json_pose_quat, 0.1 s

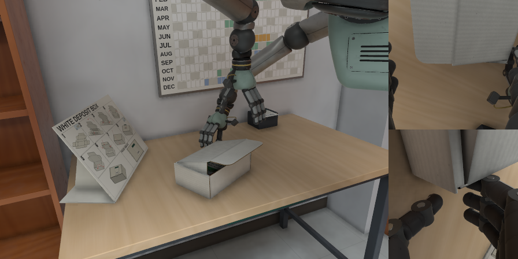R 608 -120 56, -1 64 -77, 8 77 64, 22, tips 0 -21 145, 23 19 146, 0 19 146, -23 19 147. L 430 -59 240, 3 0 -100, 100 -5 3, 126, tips 0 75 145, 23 -73 147, 0 -73 147, -23 -73 147. Base. Camera -8 697 511, 61 -71 -35, -77 -63 -6
{"right": {"position": [0.608, -0.120, 0.056], "rotation": [0.020, -0.035, -0.940, -0.339], "gripper": 0.022, "thumb": [0.000, -0.021, 0.145], "index": [0.023, 0.019, 0.146], "middle": [0.000, 0.019, 0.146], "ring": [-0.023, 0.019, 0.147]}, "left": {"position": [0.430, -0.059, 0.240], "rotation": [0.013, 0.725, 0.688, 0.010], "gripper": 0.126, "thumb": [0.000, 0.075, 0.145], "index": [0.023, -0.073, 0.147], "middle": [0.000, -0.073, 0.147], "ring": [-0.023, -0.073, 0.147]}, "base": [0.000, 0.000, 0.000]}

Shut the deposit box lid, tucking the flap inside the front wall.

{"left": {"position": [0.427, -0.059, 0.232], "thumb": [0.000, 0.072, 0.145], "index": [0.023, -0.070, 0.147], "middle": [0.000, -0.071, 0.147], "ring": [-0.023, -0.070, 0.147]}}
